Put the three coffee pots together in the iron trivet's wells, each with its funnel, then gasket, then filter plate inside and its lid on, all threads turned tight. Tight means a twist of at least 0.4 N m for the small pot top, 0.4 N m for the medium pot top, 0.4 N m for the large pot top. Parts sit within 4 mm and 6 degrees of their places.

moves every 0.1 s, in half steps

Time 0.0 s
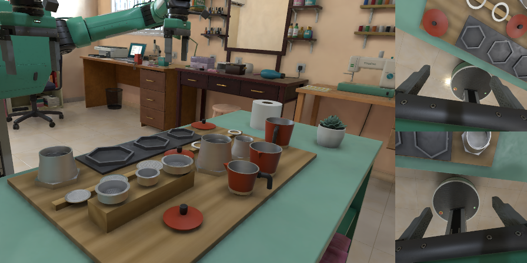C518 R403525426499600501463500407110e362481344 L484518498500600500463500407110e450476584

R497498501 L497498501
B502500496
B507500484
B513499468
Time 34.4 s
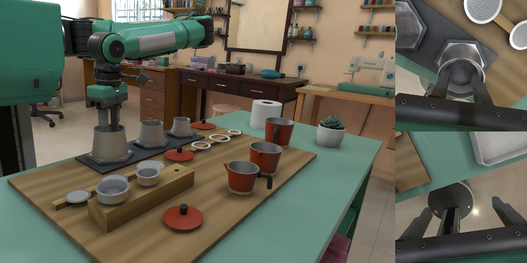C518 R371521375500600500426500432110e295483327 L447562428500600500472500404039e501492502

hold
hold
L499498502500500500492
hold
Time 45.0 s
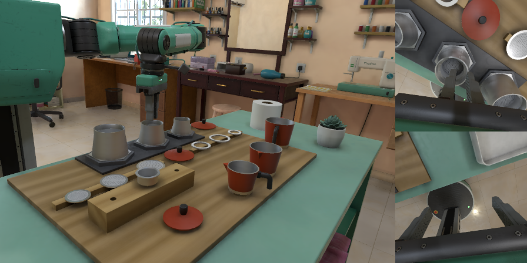C518 R371521376500600500426500432110e295483327 L471557451500600500472500404018e496497542

L512490401500500500482
L512494394
L512496394
L513498397
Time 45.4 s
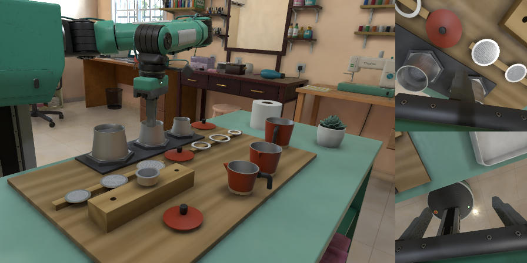C518 R371521375500600500426500432110e295483327 L474556428499600501472500404000e501492520

L514498395
L514498395e499492396
L514498395
L514496395
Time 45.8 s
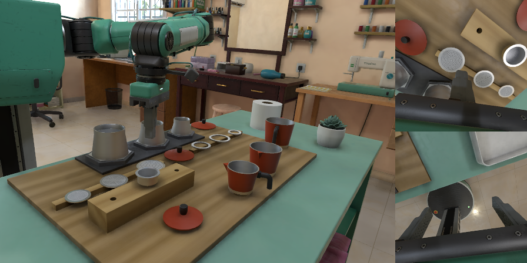C518 R371521375500600500426500432110e295483327 L477556405499600501472500404000e501490498

L514498395
L513500397
L513504404
L510514430
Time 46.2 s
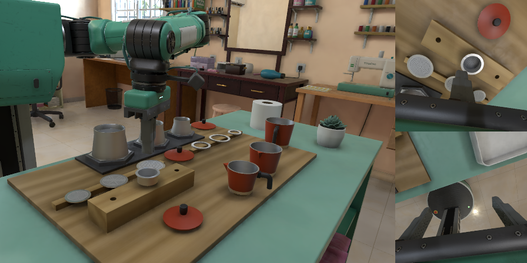C518 R371521375500600500426500432110e295483327 L480557384499600501472500404000e497492477

L506520457
L505514482
hold
L501500503499500497500
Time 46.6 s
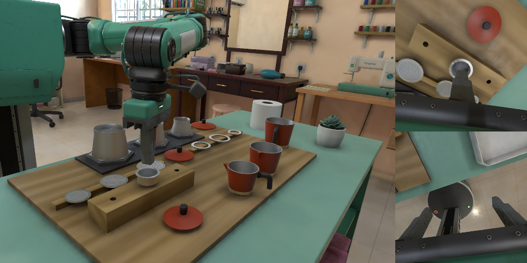C518 R371521376500600500426500432110e295483327 L480559380499600500472500404000e495494472

hold
hold
hold
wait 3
L500498504
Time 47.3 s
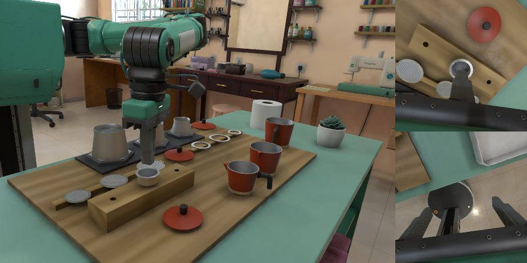C518 R371521375500600500426500432110e295483327 L480559380500600500472500404000e495494472

hold
hold
hold
L499514502e498504495
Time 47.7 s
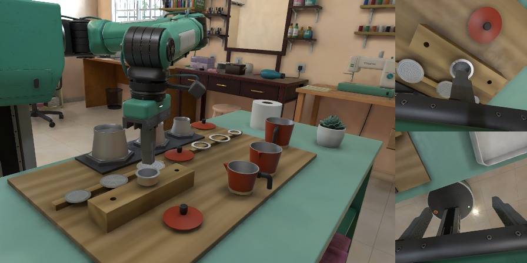C518 R371521375500600500426500432110e295483327 L481559380500600500472500404000e495493472

L497528501e498510495
L497532501
L499526502
L501514503
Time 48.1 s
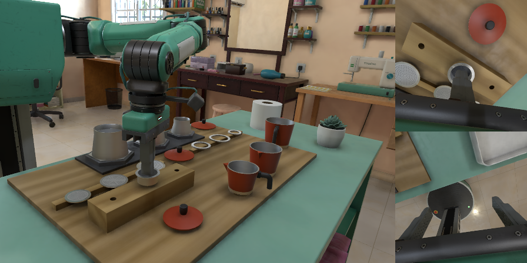C518 R371521375500600500426500432110e295483327 L480566380500600500472500404000e495496471

L501504503500500500517
L499498502
L498496503
hold
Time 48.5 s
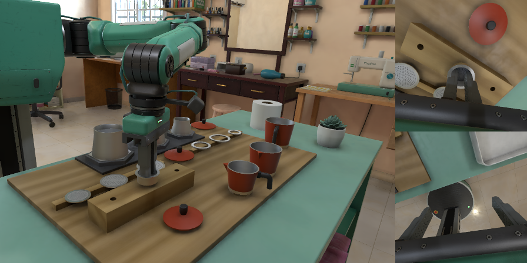C518 R371521375500600500426500432110e295483327 L480566380500600500472500404013e495496471

hold
L499498502
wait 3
L499480502
L500464504
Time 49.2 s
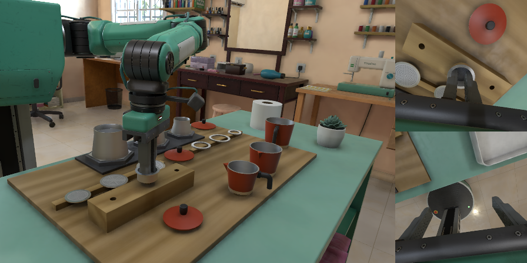C518 R371521375500600500426500432110e295483327 L480564380500600501472501404013e495495471

L502456524
L504462550
L506472579
L509482602
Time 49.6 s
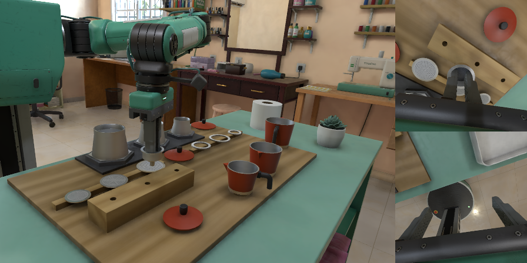C518 R371521375500600500426500432110e295483327 L482557392500600500472500404013e498492481

L510488612
L511490614e515494607
L510492612e510496609
L510492612e503502608
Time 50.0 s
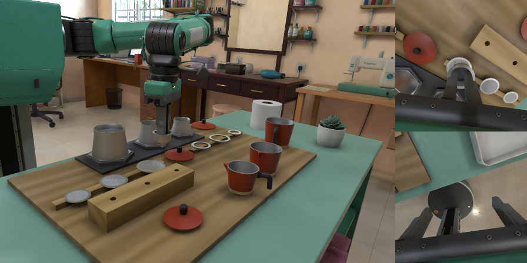C518 R371521376500600500426500432110e295483327 L484555416500600500472500404013e501491504

L509490613e498506614
L509490613e491510610
L509492613e483510610
L510492612
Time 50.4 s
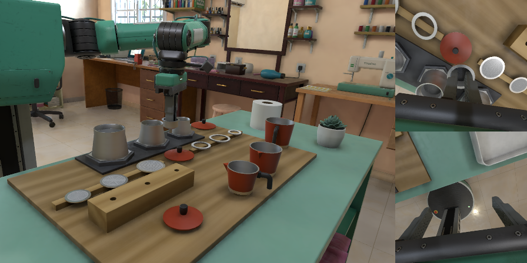C518 R371521376500600500426500432110e295483327 L487554440500600500472500404013e499492529

L510490612
L510490612
L510490612
L510492612500500500500
